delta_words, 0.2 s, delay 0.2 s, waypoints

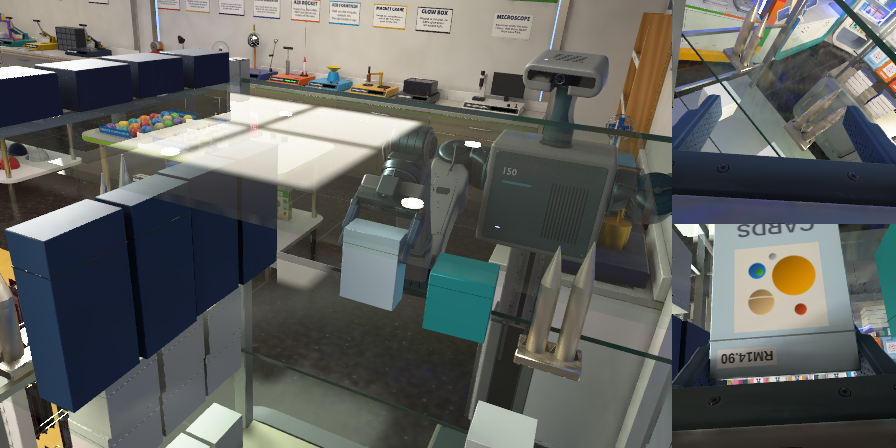R 83 385 798, -32 67 -66, 90 0 -44, 97. L 1005 212 627, 7 36 -93, -87 -42 -23, 110. Camera 486, 2 40 92, 100 -5 0

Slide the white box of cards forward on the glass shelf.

R near 1 open 13 L right 0 tipaway 0
